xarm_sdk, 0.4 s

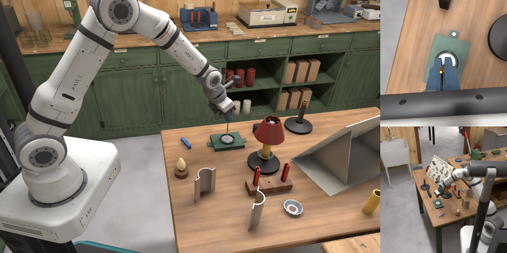R 518 429 127, 33 29 -90, 67 -74 0, 3. Base. Camera 570 -443 735, -18 78 -60, 98 22 -1
arm.set_servo_cartesian([518.4, 429.3, 126.8, 179.8, -26.1, 42.4])
arm.set_gripper_position(20)
base.move(0.0, 0.0, 0.0)

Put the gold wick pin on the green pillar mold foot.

arm.set_servo_cartesian([520.3, 428.0, 123.8, 180.0, -26.2, 42.3])
arm.set_gripper_position(0)
base.move(0.1, 0.0, 0.0)
